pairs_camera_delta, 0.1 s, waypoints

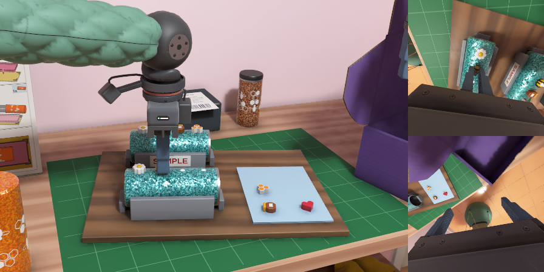R 373 -100 721, -3 90 42, 100 4 0, 110. L -69 46 784, -4 90 42, -8 -43 90, 11. Camera 1276, 4 -90 -43

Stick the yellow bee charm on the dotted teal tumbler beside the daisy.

R: position x=+0 y=+0 z=+0 rotation rx=+0.0 ry=+0.0 rz=+0.1 | L: position x=+0 y=+2 z=+1 rotation rx=+0.2 ry=+0.3 rz=+0.1 grip=+17
